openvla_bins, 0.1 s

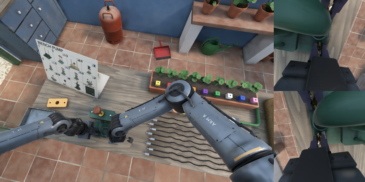R -149 273 802, -27 31 91, 13 -92 36, 15. L -258 254 809, 27 39 88, -14 92 -36, 15. Base. Camera 880, 0 -36 -93

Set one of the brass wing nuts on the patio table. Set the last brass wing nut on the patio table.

128 128 128 128 128 128 0 128 128 128 128 128 128 0 128 128 128
